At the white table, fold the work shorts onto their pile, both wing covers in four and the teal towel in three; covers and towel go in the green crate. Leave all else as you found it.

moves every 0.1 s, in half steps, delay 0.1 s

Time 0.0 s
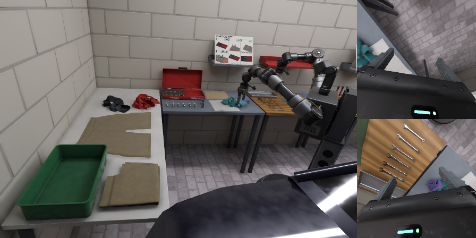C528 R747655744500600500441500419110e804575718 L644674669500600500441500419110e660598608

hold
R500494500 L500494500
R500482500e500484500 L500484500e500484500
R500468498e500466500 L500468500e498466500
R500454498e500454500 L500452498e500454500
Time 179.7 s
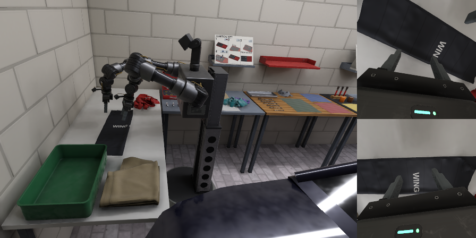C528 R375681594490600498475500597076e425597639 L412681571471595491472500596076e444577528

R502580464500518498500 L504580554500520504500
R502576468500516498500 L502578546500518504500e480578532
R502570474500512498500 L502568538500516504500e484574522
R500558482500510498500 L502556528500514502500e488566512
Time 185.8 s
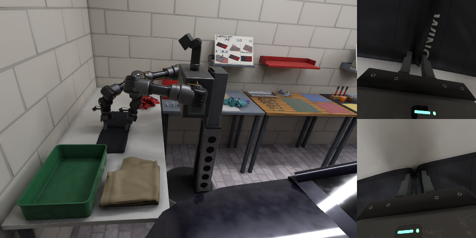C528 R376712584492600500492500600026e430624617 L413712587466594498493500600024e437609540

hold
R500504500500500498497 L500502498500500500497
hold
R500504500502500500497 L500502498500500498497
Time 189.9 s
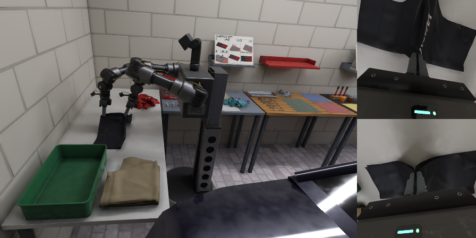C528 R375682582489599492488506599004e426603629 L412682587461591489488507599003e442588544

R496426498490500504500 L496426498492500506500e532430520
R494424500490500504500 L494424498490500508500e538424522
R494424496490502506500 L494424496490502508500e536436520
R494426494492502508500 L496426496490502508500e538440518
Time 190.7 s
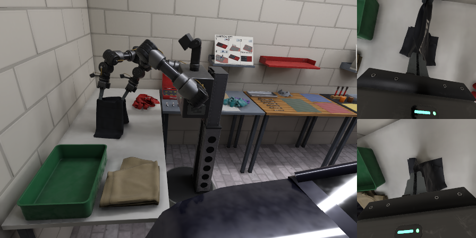C528 R372651580479595479488519598004e427585640 L409650585450583477488520597003e456562551

R488428490490504510500 L490428490490502510500e536458506
R486426486490504510500 L488426490490502510500e536462504
R486428488490502510500 L488426490490504510500e526470500
R486432488490502510500 L488430490490504510500e520476496
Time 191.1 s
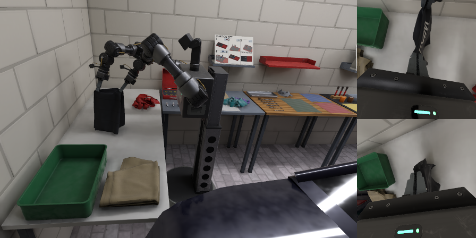C528 R370635578472592473489525596004e430578642 L406635583444578472489526596003e463553552

R486438488492502510500 L488436488490502508500
R486444488492502508500 L488444490492502508500
R488450490492502508500 L490450490494502506500e514486496
R490458490494502508500 L492456492494502506500e510490496
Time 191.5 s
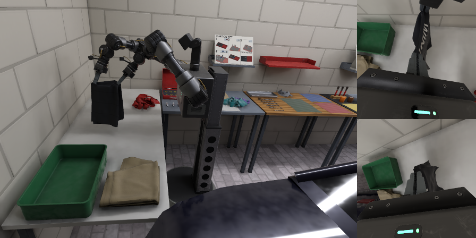C528 R367622576466588467489531595004e432572642 L403622581439573469489531594003e468548552

R490466492496502506500 L494464492494500506500
R490472494496502504500 L494470494496500504500
R494480496496502504500 L496478496496500502500
R494486496 L498484496498500502500
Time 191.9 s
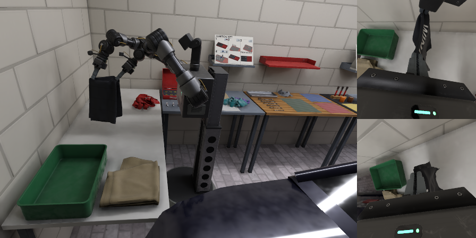C528 R366615574463586465489533594004e434569640 L402615579436570467488534593003e470546551

R496494498498500502500
hold
hold
hold
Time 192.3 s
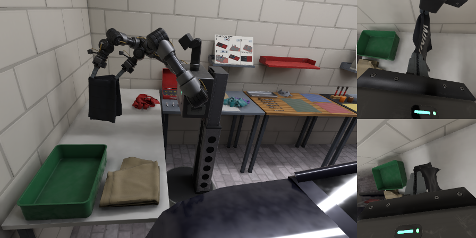C528 R366613574462585464489534593004e435568640 L402613579436569466488535593003e471545551

L502500502
hold
hold
hold
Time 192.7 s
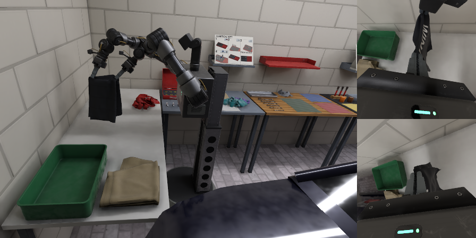C528 R366613574462585464489534593004e435568640 L402613579436569466488535593003e471545551

hold
hold
L502500500 B500500504
R498500500 B500500513
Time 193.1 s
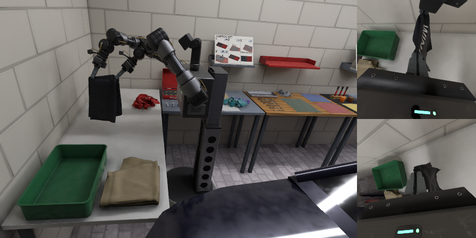C528 R366613574462585464489534593004e435568640 L402613579436569466488535593003e471545551

B500500526
R498502494 L502500496 B500500539
L502500494 B501500551
L502500494 B501500560
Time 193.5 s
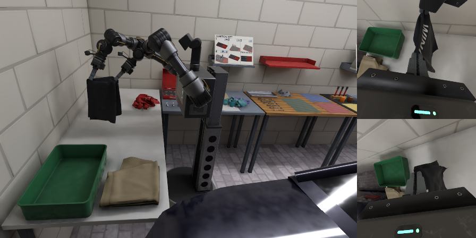C528 R368613559466585461481534592004e432568633 L403613567439569461480535592003e474545547

R500502496 B501500569
R500502496 B500500574
L504500500 B500500577
B500500577
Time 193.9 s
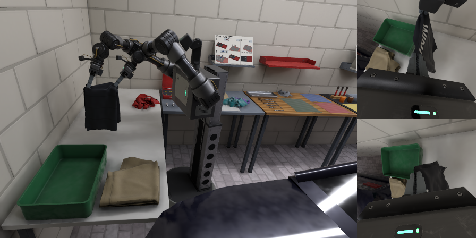C528 R378613523474585455462534586004e426568610 L411613539448569449462535586003e484545534

B501500577
B501500573
B501500566
B500500558
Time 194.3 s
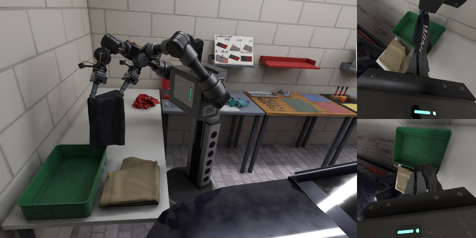C528 R398613489485585450444534576004e425568584 L427613511461569439444535575003e499545523

R498500504 B500500548
B500500536
B501500523
R494502502 L496502504 B501500510
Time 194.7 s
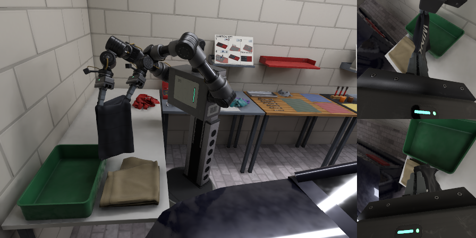C528 R413613471491585449435534568004e428568567 L439613497469569434434535567003e510545517

R494502504 L496502506 B506500503
B518500502
B532500503
B545500505
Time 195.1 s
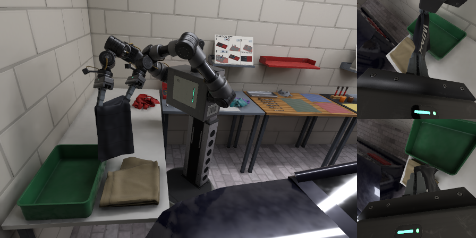C528 R411612468492585448434534566004e425568563 L437612494470568433433535566003e509545515

L492508488 B554500507
B560501509
B562501509
B561500507
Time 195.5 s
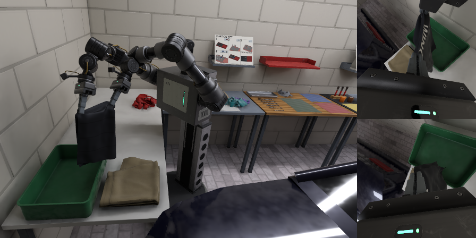C528 R397614447494585448432534565004e411568545 L422614473472569433432535565003e495545499

B556500506
B548500508
B537500506
B523500503
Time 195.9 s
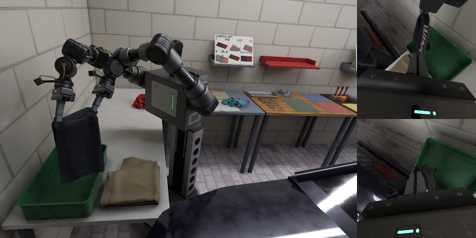C528 R383614428495586448431534564004e395568526 L407614455473569433431535563003e480545481

hold
hold
hold
hold
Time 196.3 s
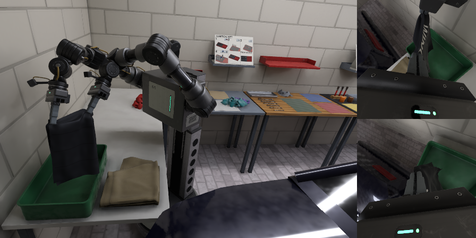C528 R382613425495585448431534564004e391568521 L406613453473569433430535563003e476545476

L496502496500500500500
hold
hold
hold
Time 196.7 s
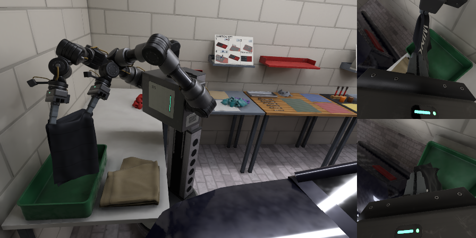C528 R381614425495585448431534564004e391568521 L405614452473569433431535563003e476545477

R502498502
L502500502
R498502498 L498500498
hold
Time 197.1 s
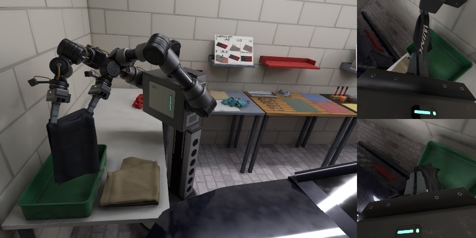C528 R382614425495585448431534564004e391568521 L406613453473569433431535563003e476545477

hold
hold
hold
hold
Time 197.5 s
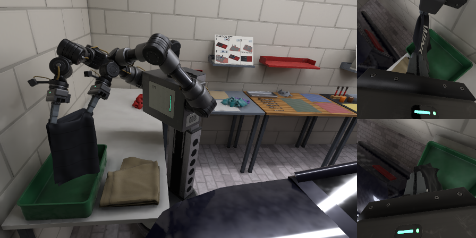C528 R382613425495585448431534564004e391568521 L406613452473569433431535563003e476545477

hold
hold
L502500502
hold
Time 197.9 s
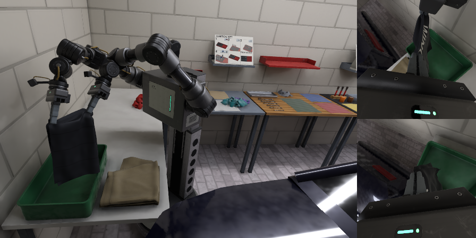C528 R382614425495585448431534564004e391568521 L406613452473569433431535563003e476545477

hold
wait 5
R496498498498504500500 L500498496498504500500
R492498494498508500500 L498498488498506498500e510492498
R486500492496510498500 L498498482496510498500e516488498
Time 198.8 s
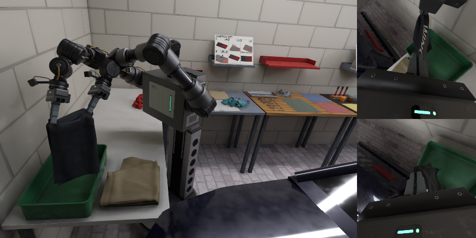C528 R381613425494585448432535564004e391569521 L406613452472568433431535564003e477545476

R482500490494514498500 L498500478496514498500e518486490
R476498488492520498500 L496500470494520498500e522490474
R474498484490524498500 L494498462492524496500
R472500480488526498500 L494498456492528496500
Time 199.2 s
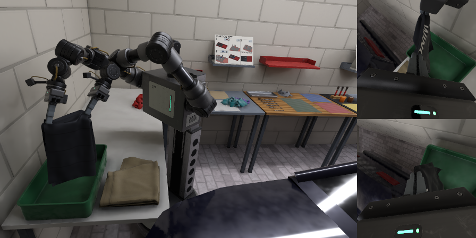C528 R378613423490583446439538570004e391570520 L405613447467567433439538569003e480543474

R470500478486530500500 L494498450490530496500
R470500478486534500500 L492498446490532496500e530506432
R472498478488534500500 L492500444490532496500
R474498478488532500500 L492500440490530496500
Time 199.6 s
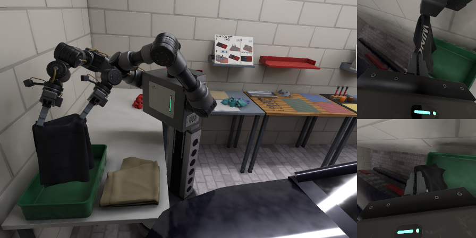C528 R372613419479579442456546577004e391572519 L403613437456564437456545578003e486543462

R476502478488530502500 L492500440490528498500
R478502480488530502500 L490500442490528500500
R478502482490532502500 L490502444490530500500
R482506480490532504500 L494504446490530498500
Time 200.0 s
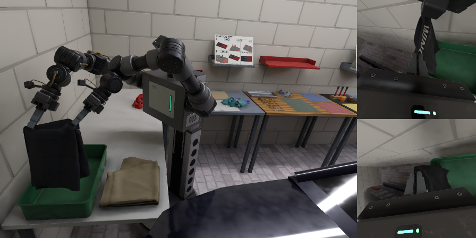C528 R367613414466574442474552581004e395574514 L401613424444561443474552581003e494546449

R488512476490530504500 L496508450490528498500
R492526476492520502500 L498524456492518498500
R496540478 L500540464496506498500
R496550482498500500500 L500550474498500498500
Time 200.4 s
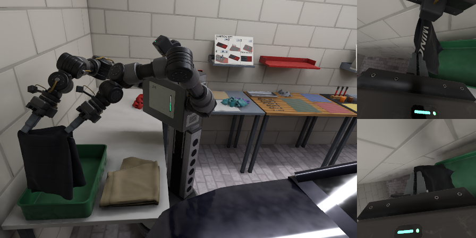C528 R364616410454570445489557581004e403579507 L400616414436558451490557581003e501551437

R496552484 L500552482498498498500
R498548486498500498500 L502550488498498498500
R502542488 L504546492
R502534490498500500500 L504536496e492526482
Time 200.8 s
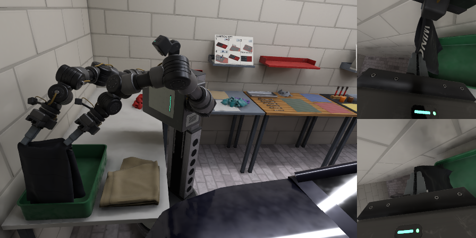C528 R364627406455570444490558581004e403586505 L400627409437559450490558581003e498557433

R500528494 L502528498e494528482
R498522496 L500522500500500498500e496524484
R498514498 L502516500e496520486
R500506498 Le498512492
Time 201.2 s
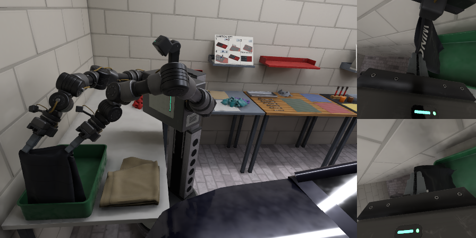C528 R364634404455569444490559580004e402590504 L400634409437559450490558581003e497563429

hold
hold
L502498500
hold
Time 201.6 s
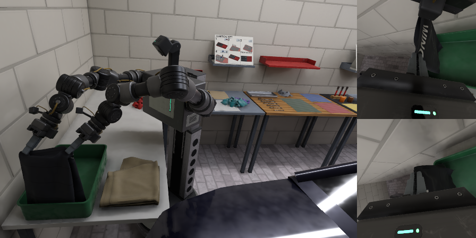C528 R364634404455569444490559580004e402590504 L400635409437559450490558581003e497564428

hold
hold
hold
hold
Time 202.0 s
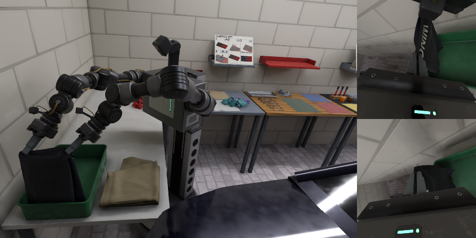C528 R364634404455569444490559580004e402590504 L400635408437559450490558581003e497564428

R498502504500500500500 L502502504
R498508508 L500508506500498498500
R498514510500498498500 L500512510
R496518514502498498500 L500516514500498498500
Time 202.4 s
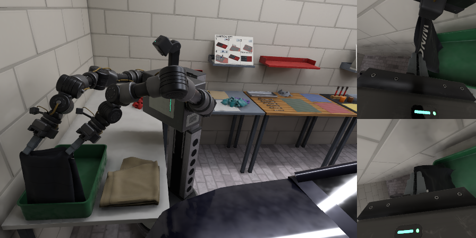C528 R364636405455569443490559580004e400590505 L400636409438560449490558581003e496565428

R496522518502498496500 L500522518
R498526520502498496500 L500526520502498498500
R498530524504496494500 L498532524504496496500
R496534528506496494500 L498534530504496494500
